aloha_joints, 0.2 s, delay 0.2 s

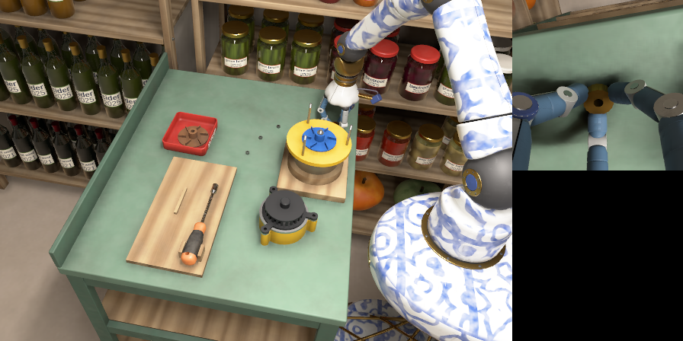R joints 64 47 7 97 -9 36 -102, 318 -418 16, 0 0 -100, 63 78 0, 20, tips 0 -18 146, 16 9 146, -15 9 146. Torso joints 587. Base. Camera 386 595 879, 10 -67 -73, -98 -18 3
[1.112, 0.827, 0.129, 1.696, -0.163, 0.625, -1.781, 0.14, 0.000, -0.018, 0.146, 0.016, 0.009, 0.146, -0.015, 0.009, 0.146, 0.587, 0.000, 0.000, 0.000]

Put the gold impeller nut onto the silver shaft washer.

[1.122, 0.773, 0.142, 1.716, -0.159, 0.651, -1.792, 0.03, 0.000, -0.006, 0.140, 0.000, 0.000, 0.137, 0.001, 0.000, 0.138, 0.587, 0.000, 0.000, 0.000]
